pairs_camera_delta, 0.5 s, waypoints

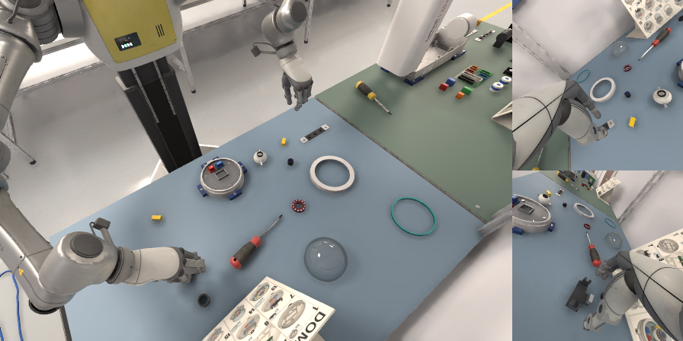R -188 238 614, 4 59 81, 98 -18 7, 85, tips 10 0 134, 25 101 136, 7 102 135, -11 43 72. L 122 -218 846, 4 58 81, -59 -64 49, 9, tips 16 -32 135, 16 -69 136, 7 -47 80, -11 -44 71. Base. Camera 705, -4 -59 -81

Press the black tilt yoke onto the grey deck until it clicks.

R: position x=+4 y=+0 z=+30 grip=+1 thumb thumb_x=+0 thumb_y=+0 thumb_z=+0 index index_x=+0 index_y=+1 index_z=+0 middle middle_x=+0 middle_y=+0 middle_z=+0 ring ring_x=+0 ring_y=+0 ring_z=+0 | L: position x=+0 y=+0 z=+0 grip=+1 thumb thumb_x=+0 thumb_y=+1 thumb_z=+0 index index_x=+0 index_y=+0 index_z=+0 middle middle_x=+0 middle_y=+0 middle_z=-1 ring ring_x=+0 ring_y=+0 ring_z=+0 | base forward=+1 left=+0 turn_left=+0.0
